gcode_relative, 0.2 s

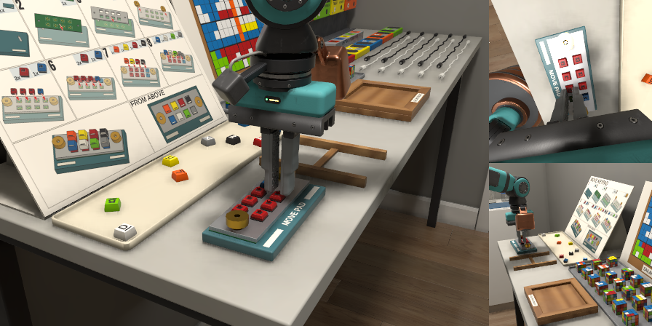R 417 481 42, 0 0 -100, 90 44 0, 9. Camera 20 819 293, 74 -54 -40, -59 -81 -1

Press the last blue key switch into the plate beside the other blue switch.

G91 G1 X0.5 Y-0.2 Z3.9 A0.0 B0.0 C0.0 S9.7
